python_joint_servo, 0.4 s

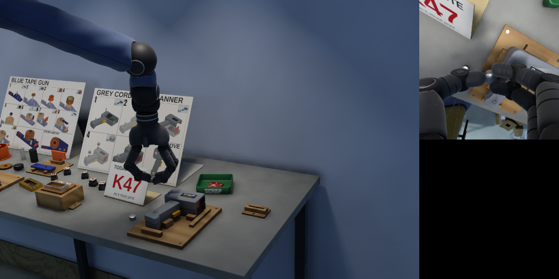R joints 115 -4 113 111 62 16 -91, 604 -619 926, 0 1 -100, -26 -97 -1, 6, tips 0 -16 158, 15 13 159, -15 12 160. Torso joints 635. Camera -708 -585 1520, 93 -14 -34, -17 -98 -5
arm.servo_j([2.016, -0.074, 1.974, 1.940, 1.080, 0.279, -1.582])
arm.gripper.move(0.006)
arm.move_thumb(0.000, -0.016, 0.158)
arm.move_index(0.015, 0.013, 0.159)
arm.move_middle(-0.015, 0.012, 0.160)
torso.move(0.635)

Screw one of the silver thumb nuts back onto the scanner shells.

arm.servo_j([1.946, -0.025, 1.885, 1.878, 1.179, 0.260, -2.356])
arm.gripper.move(0.000)
arm.move_thumb(0.000, -0.013, 0.156)
arm.move_index(0.015, 0.009, 0.158)
arm.move_middle(-0.015, 0.007, 0.158)
